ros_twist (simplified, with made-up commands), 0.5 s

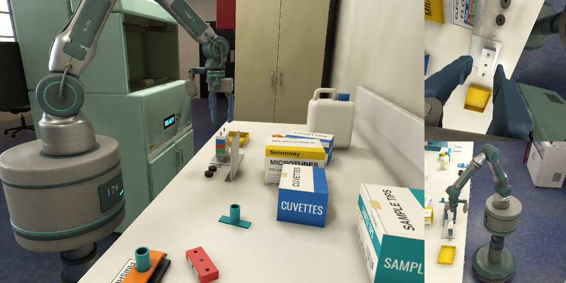R 452 255 159, 0 -1 -100, -100 9 0, 44. Camera 626 -776 399, -17 94 -30, 98 18 -1

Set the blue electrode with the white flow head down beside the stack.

twist: {linear: {x: 0.002, y: 0.012, z: -0.033}, angular: {x: 0.00, y: 0.00, z: 0.00}}
gripper: {position: 0.044}
